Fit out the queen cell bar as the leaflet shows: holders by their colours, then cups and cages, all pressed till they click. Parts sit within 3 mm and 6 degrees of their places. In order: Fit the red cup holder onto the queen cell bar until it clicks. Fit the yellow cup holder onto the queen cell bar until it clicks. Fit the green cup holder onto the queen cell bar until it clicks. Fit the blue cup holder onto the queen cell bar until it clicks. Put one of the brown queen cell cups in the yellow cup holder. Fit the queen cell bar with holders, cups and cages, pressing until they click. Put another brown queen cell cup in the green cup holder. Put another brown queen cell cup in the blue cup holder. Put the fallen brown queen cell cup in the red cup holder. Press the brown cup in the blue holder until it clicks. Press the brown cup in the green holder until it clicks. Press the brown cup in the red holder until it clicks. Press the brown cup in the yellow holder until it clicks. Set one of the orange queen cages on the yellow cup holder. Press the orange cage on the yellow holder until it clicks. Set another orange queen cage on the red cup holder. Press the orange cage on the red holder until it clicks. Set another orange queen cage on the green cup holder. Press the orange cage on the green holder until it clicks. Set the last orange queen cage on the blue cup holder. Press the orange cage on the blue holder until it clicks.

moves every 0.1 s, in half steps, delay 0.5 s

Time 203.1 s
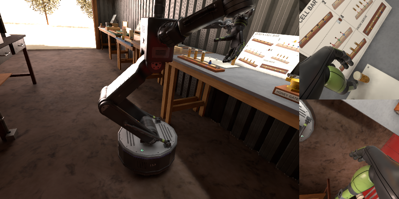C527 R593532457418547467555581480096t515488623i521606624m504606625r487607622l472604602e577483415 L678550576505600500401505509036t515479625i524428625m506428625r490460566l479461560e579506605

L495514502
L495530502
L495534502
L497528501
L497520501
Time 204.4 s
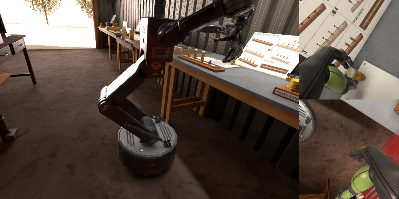C527 R593532457418547467555581480096t515488623i521606624m504606625r487607622l472604602e577483415 L678559577505600500401505509036t515479625i524428625m506428625r490460566l479461560e579510607

L497478501t500494498i500504499m500504499
L492462499t500496499r500500497l500500497
L466452488r500500497
L439452476
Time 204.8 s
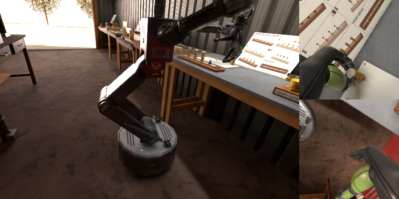C527 R593532457418547467555581480096t515488623i521606624m504606625r487607622l472604602e577483415 L678559577505600500401505509022t515472625i524435626m506435626r490460566l479461560e579510607

L418462467r500499498l500499498
L408472460
L404478459
L403480458
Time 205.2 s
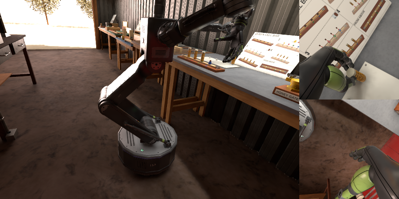C527 R593532457418547467555581480096t515488623i521606624m504606625r487607622l472604602e577483415 L677555577505600500401505509020t515470624i524435625m506434625r490460563l479461557e579508607

L403480456e473470523
L405480457e475470518
L404482459e477470512
L406482460
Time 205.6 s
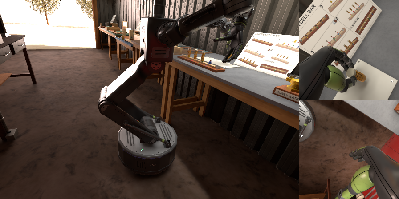C527 R593532457418547467555581480096t515488623i521606624m504606625r487607622l472604602e577483415 L662547569506600500401506509020t515470624i524435625m506435625r490459560l478460554e572501617

L417484464
L431488468
L453496478
L472504488
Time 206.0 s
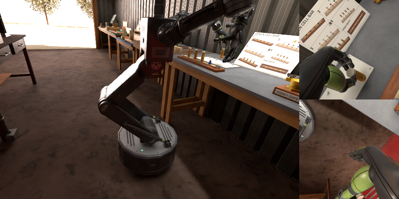C527 R593532457418547467555581480096t515488623i521606624m504606625r487607622l472604602e577483415 L641543560506600500401506509020t515470624i524435625m506435625r490459560l478460554e565494623

L486504496
hold
hold
L500512500499500502500
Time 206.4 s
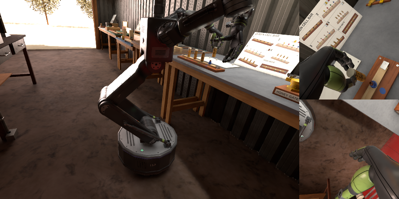C527 R593532457418547467555581480096t515488623i521606624m504606625r487607622l472604602e577483415 L624540552506600500401506509020t515470624i524435625m506435625r490459560l478460554e562489624

L502528501
L499532502
L497526501
L497520501t501495499r499499499
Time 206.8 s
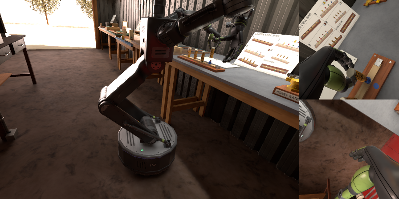C527 R593532457418547467555581480096t515488623i521606624m504606625r487607622l472604602e577483415 L620540551506600500401506509020t515470624i524435625m506435625r490459560l478460554e562489624

L497518501
L497516501
L497514501
L497510501t501497500
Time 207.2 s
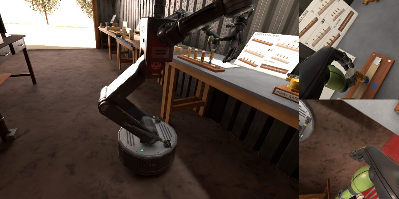C527 R593532457418547467555581480096t515488623i521606624m504606625r487607622l472604602e577483415 L620545550505600499401505509020t515470624i524435625m506435625r490459560l478460554e563492624

L499506502i500501500m500502500r500500501
Lt500499500m500501500r500500501
Lt500501499i500499500m500499500r500500499
L497498501t499503500i500497500m500497500r500500499
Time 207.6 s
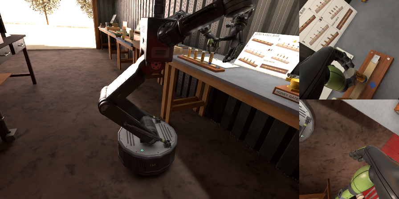C527 R593532457418547467555581480096t515488623i521606624m504606625r487607622l472604602e577483415 L620550550505600500401505509020t516470624i524435625m506435625r490458559l478460554e564494624

hold
Li500499500r500500501l500500501
L497496501t500502500i500499500r500502503l500500502
L497490501r500501505
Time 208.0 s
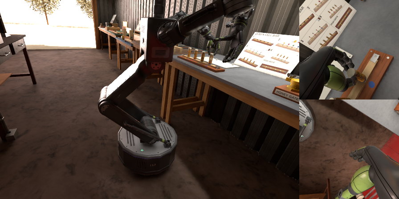C527 R593532457418547467555581480096t515488623i521606624m504606625r487607622l472604602e577483415 L620552551505600500401505509021t516470624i524435625m506435625r490458559l478460554e565495624

L497482501r500501505l500500502
L499478502t500501500r500499503
L499480502m500499500r500500502l500500502
L497488501
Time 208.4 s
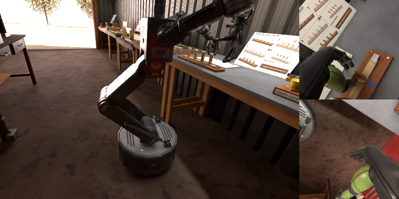C527 R593532457418547467555581480096t515488623i521606624m504606625r487607622l472604602e577483415 L620552550505600500401505509026t515473624i524432625m506432625r490458559l478460554e565495624

Ll501500502
Lr500500501
hold
Ll500501501
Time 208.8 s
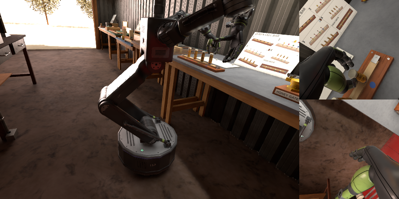C527 R593532457418547467555581480096t515488623i521606624m504606625r487607622l472604602e577483415 L620549551505600500401505509028t515475624i524432625m506432625r490460565l478460556e564494624

L496498500
L495498502t500495500i500504500m500505500
hold
L497498503t500495500i500505500m500505500
Lt500496500i500505500m500505500
Lt500496500i500505500m500505500
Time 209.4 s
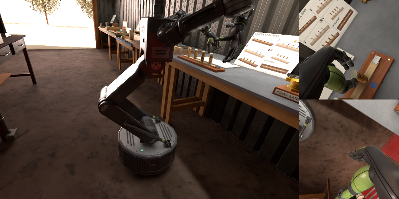C527 R593532457418547467555581480096t515488623i521606624m504606625r487607622l472604602e577483415 L620548550505600500401505509029t515475624i524432625m507431625r490460566l478461559e564493624

Lt500496500i500505500m500505500
Lt500496500i500505500m500505500
Lt500496500i500505500m500505500
Lt499496500i500505500m500505500
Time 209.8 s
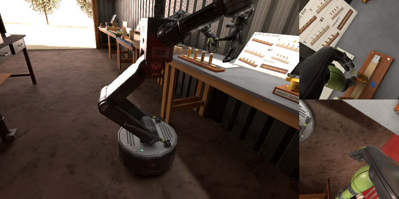C527 R593532457418547467555581480096t515488623i521606624m504606625r487607622l472604602e577483415 L620548551505600500401505509018t515470624i524436625m507436625r490460566l478461559e564493625

Lt499496500i500505500m500505500
Lt500496500i499505500m500504500
Lt500495500
L497500501t500497499i499503499m500502499
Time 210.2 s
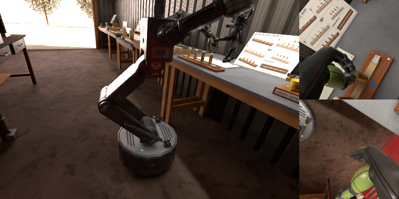C527 R593532457418547467555581480096t515488623i521606624m504606625r487607622l472604602e577483415 L620548551505600500401505509007t516465624i524443625m507443625r490460566l478461559e563493625

L497504501t501491497i499505498m499505498r500500498l501500499
L497510501r500500497l501499497
L497514501t501496499i500502499m500502499r500500497
L497518501t501494498i499504499m500504499r500500497l500500498
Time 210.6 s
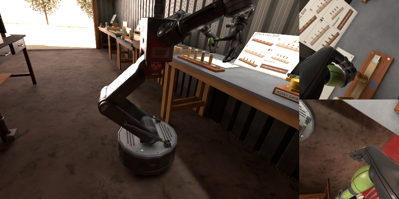C527 R593532457418547467555581480096t515488623i521606624m504606625r487607622l472604602e577483415 L620548551505600500401505509000t515460625i524449626m507448626r490460566l478461559e563493625

L497526501t501493498l500500498
L497532503m500503499r500499498
L497534503
L498530506
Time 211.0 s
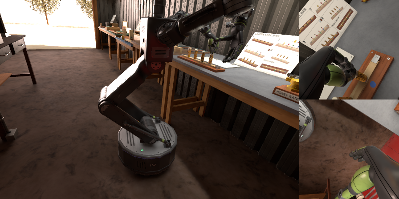C527 R593532457418547467555581480096t515488623i521606624m504606625r487607622l472604602e577483415 L620549551505600499401505509000t515459624i524450625m506450625r490460564l479460557e564494625

L499514506502500505500t501490497
L499498506r500500499
L498492504t501497498i500497500m500496500r500500501l500500501e496488498
L497490501t500510500i501486501m500485501r500500502l501501502
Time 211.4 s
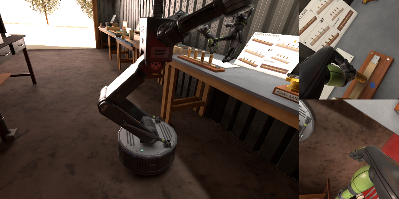C527 R593532457419548467555581480096t515488623i521606624m504606625r487607622l472604602e577483415 L620549550507600499401507509000t515460625i523452625m506453624r490459561l479460555e564494625

Lt500519500i501478500m500480501r500499503l501502503
L496494500t500518500i501481500m500481500r500500502
Lt500511500i500488499m500489500r500500502l500500502
hold
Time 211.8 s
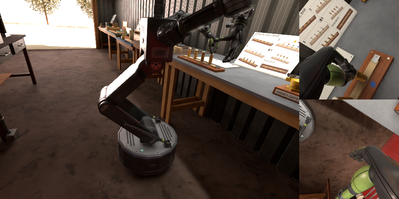C527 R593532457418547467555581480096t515488623i521606624m504606625r487607622l472604602e577483415 L620549551505600500401505509000t515459624i524451625m507451625r490459561l479460555e564494625

Lr500501501
Lr500501501l500499501
hold
hold
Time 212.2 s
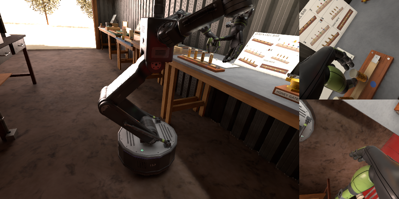C527 R593532457418547467555581480096t515488623i521606624m504606625r487607622l472604602e577483415 L620548551505600500401505509031t515476624i524431626m507430625r490459564l479462558e564492624

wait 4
L498498504
hold
L497500501
hold
hold
hold
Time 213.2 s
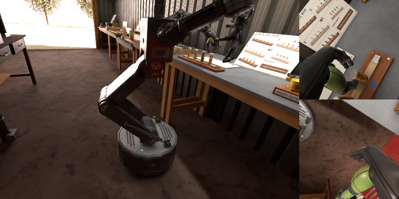C527 R593532457418547467555581480096t515488623i521606624m504606625r487607622l472604602e577483415 L620548551505600500401505509036t515479624i524428625m507427625r490460566l479461560e563492624

L498500499t500495500i500505500m500505500
hold
Lt500495500i500505500m500505500
Lt500496500i500505500m500505500
Lt500496500i500505500m500505500
Lt500496500i500505500m500505500
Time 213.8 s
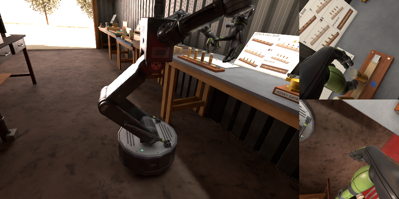C527 R593532457418547467555581480096t515488623i521606624m504606625r487607622l472604602e577483415 L620548551505600500401505509036t515479624i524428625m507427625r490460566l479461560e563492624

Lt500496500i500505500m500505500
Lt500496500i500505500m500505500
Lt500496500i500505500m500506500
Lt500496500i499505500m500506500
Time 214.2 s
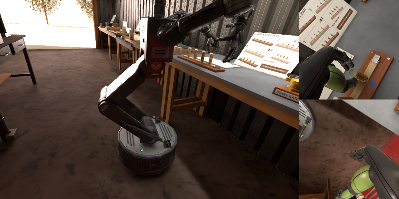C527 R593532457418547467555581480096t515488623i521606624m504606625r487607622l472604602e577483415 L620548551505600500401505509024t515473624i524434625m507434625r490460566l479461560e564492624

Lt500496500i499505500m500506500
Lt499496500i500505500m500505500
Lt499496500i500504500
Lt500495500
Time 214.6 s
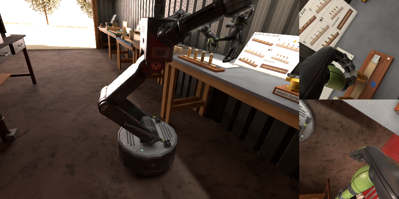C527 R593532457418547467555581480096t515488623i521606624m504606625r487607622l472604602e577483415 L620548551505600500401505509012t515468624i524441625m507440626r490460566l479461560e564492624

L499500502t500495500
L497506501t500497499i500503499m500502499
L497514501t501492497i499505498m499505497r500500498l500500498
L497520501t501492497i499506498m499507498r500500497l501500497
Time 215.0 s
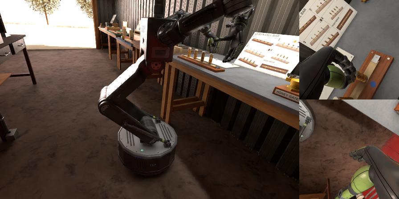C527 R593532457418547467555581480096t515488623i521606624m504606625r487607622l472604602e577483415 L620548551505600500401505509001t515463624i524447626m507448626r490460566l479461560e564492624

L497528503t501493498i499504499m499505499r500500497
L497536503t501492497r500500497l500500498
L497540503t501490497i499502499m500503499l500500498
L498540506t502489496i499503499r500499498
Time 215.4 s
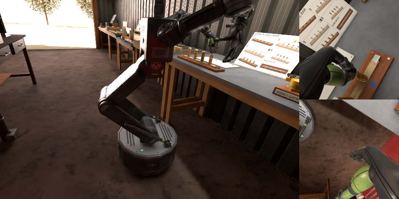C527 R593532457418547467555581480096t515488623i521606624m504606625r487607622l472604602e577483415 L620549551505600500401505509000t515459625i524449626m507449626r490460566l479461560e564493624

L498528506t502488496m500503499l500499498
L498508506t502487495i499504498r500499498
L498494504t502490496i499501499m500501499r500500499
L497490501t501501499i501491502m500491501r500500502l500500502
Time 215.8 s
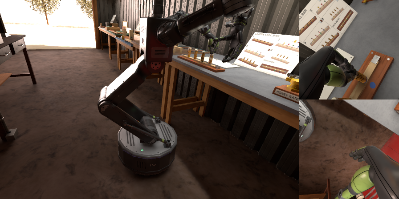C527 R593532457419548467555581480096t515488623i521606624m504606625r487607622l472604602e577483415 L620549550507600500401507509000t514460624i523453625m506454624r490460562l479461557e564494624

L497490501t500515501i502480502m501482501r500502503l500501504
Lt500520501i502478501m501479501r500501506l500500503
Li499484499m500484500l500500502
L497496501l500500502
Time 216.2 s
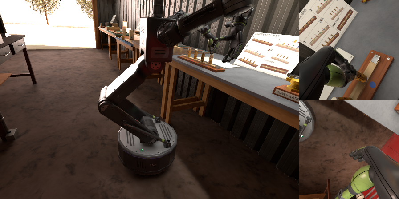C527 R593532457418547467555581480096t515488623i521606624m504606625r487607622l472604602e577483415 L620549551505600500401505509000t515460624i524453625m506453624r490459560l479460554e564494625

hold
Ll501501501
Lm500499500
hold
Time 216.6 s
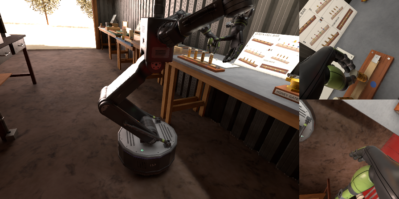C527 R593532457418547467555581480096t515488623i521606624m504606625r487607622l472604602e577483415 L620548551505600500401505509020t515471625i525435627m507436626r491461563l478460557e564493624

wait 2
Lt500495500i500505500m500505500
hold
Lt500495500i500505500m500505500
Lt500496500i500505500m500505500
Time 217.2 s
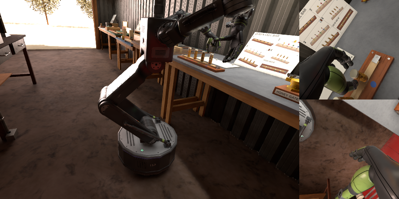C527 R593532457418547467555581480096t515488623i521606624m504606625r487607622l472604602e577483415 L620548551505600500401505509037t515479624i524427625m506427625r491460566l479461559e564493624

Lt500496500i500505500m500505500
Lt500496500i500505500m500505500
Lt500496500i500505500m500505500
Lt500496500i500505500m500505500
Lt499495500i500506500m500505500
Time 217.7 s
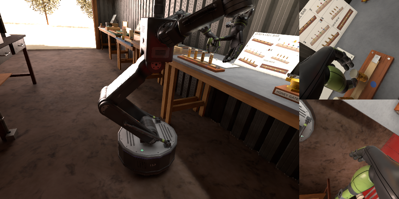C527 R593532457418547467555581480096t515488623i521606624m504606625r487607622l472604602e577483415 L620548551505600500401505509026t515474624i524433625m506433625r491460566l479461559e564493624

Lt499495500i500506500m500505500
Lt500495500i500506500m500505500
Lt500495500i500506500m500505500
Lt500495500m500505500
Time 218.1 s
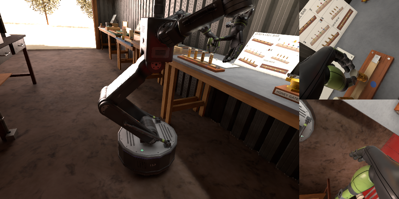C527 R593532457418547467555581480096t515488623i521606624m504606625r487607622l472604602e577483415 L620548551505600500401505509014t516469624i524439626m506440625r491460566l479461559e564493624

L497504501t500495500m500503500
L497510501t500496499i499503499m500502499
L497516501t501493497i499504498m500504498r500499499l500500499
L497522501r500500497l500500497
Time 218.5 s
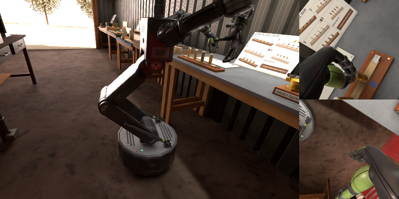C527 R593532457418547467555581480096t515488623i521606624m504606625r487607622l472604602e577483415 L620548551505600500401505509002t515463625i524446626m506446625r491460566l479461559e564493624

L497532503t501492498i499506498
L497540503r499500497
L497542503t501491497l500499499
L497538503t502490496i499504498m499503499r500499498l500499499
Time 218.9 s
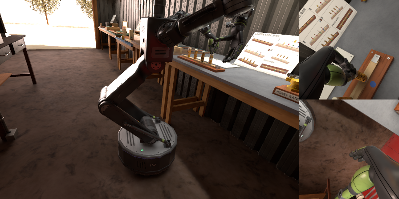C527 R593532457418547467555581480096t515488623i521606624m504606625r487607622l472604602e577483415 L620549551505600500401505509000t515460625i524450626m506450625r491460566l479461559e564493624

L498518504t502489496r500499498l500499498
L498498506
L498492504t502495498i500497500m500496500r500500501l501500500
L497488501t501509500i501485502m501485501r500500502l501501503
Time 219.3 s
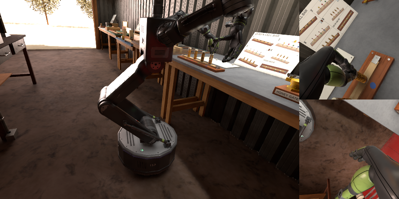C527 R593531457419548467555581480096t515488623i521606624m504606625r487607622l472604602e577483415 L620549550507600500401507509000t514460625i524453625m507451624r490460563l479461556e564494625

Lt500519501i500478501m500479501r500500504
Lt500519501m500482501l500501503
L497496501i499488499m500490500r500500502
Lr500500502l500500502
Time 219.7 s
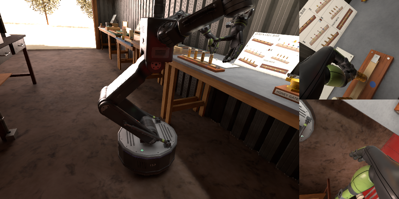C527 R594532457418547467555581480096t515488623i521606624m504606625r487607622l472604602e577483415 L620549551505600500401505509000t514459624i524452624m506451625r490459561l478460554e564494624

hold
hold
hold
hold
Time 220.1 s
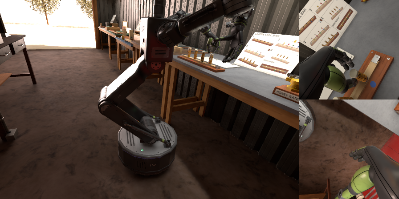C527 R593532457418547467555581480096t515488623i521606624m504606625r487607622l472604602e577483415 L620548551505600500401505509031t515476625i524431626m506430626r490459565l479461558e564493624

L497478501t500512500i500489500m500488500e494484499
L497454503t500524500i500477500m500476500e487472499
L489430510t500531498i500469499m500469500
L480416522
L466426538
L455446548
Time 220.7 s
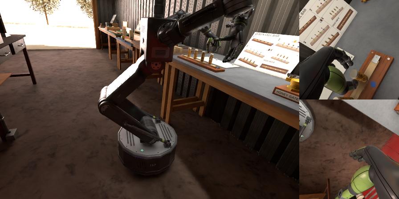C527 R593532457418547467555581480096t515488623i521606624m504606625r487607622l472604602e577483415 L620548551505600500401505509036t515478624i524427625m506428625r490459566l479461560e564493624

L457464545t500501500
L468476534
L481490518
L493496506
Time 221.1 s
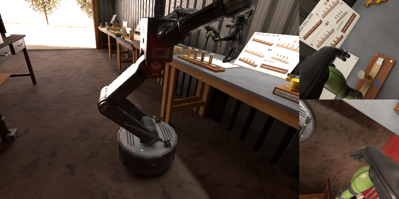C527 R593532457418547467555581480096t515488623i521606624m504606625r487607622l472604602e577483415 L618534553505600500401505509096t515508623i524396625m507397626r490459566l479461560e559486626

hold
hold
hold
hold
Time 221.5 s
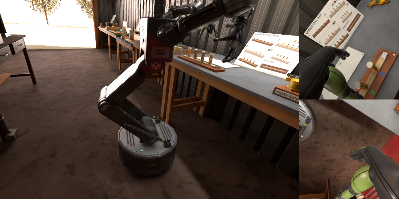C527 R593532458418547467555581480096t515488623i521606624m504606625r487607622l472604602e577483415 L610526562505600500401505509096t515512623i524394624m507394626r490459566l479461560e549485633

hold
hold
hold
hold
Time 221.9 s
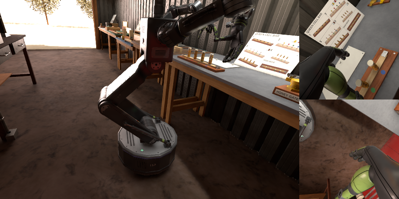C527 R593532457418547467555581480096t515488623i521606624m504606625r487607622l472604602e577483415 L609525562505600500401505509096t515512623i524394624m507394626r490459566l479461560e548485634

hold
hold
hold
hold
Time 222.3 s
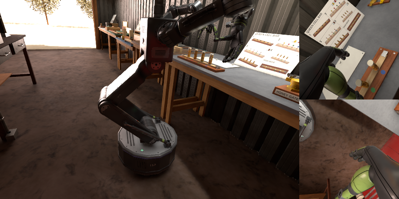C527 R593532457418547467555581480096t515488623i521606624m504606625r487607622l472604602e577483415 L609525562505600500401505509096t515512623i524394624m507394626r490459566l479461560e548485634

hold
hold
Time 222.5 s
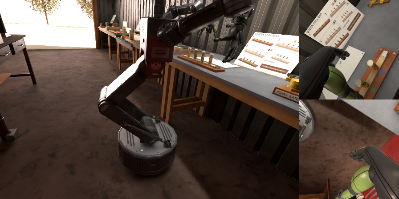C527 R593532457418547467555581480096t515488623i521606624m504606625r487607622l472604602e577483415 L609525562505600500401505509096t515512623i524394624m507394626r490459566l479461560e548485634

hold
hold
hold
hold
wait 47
done
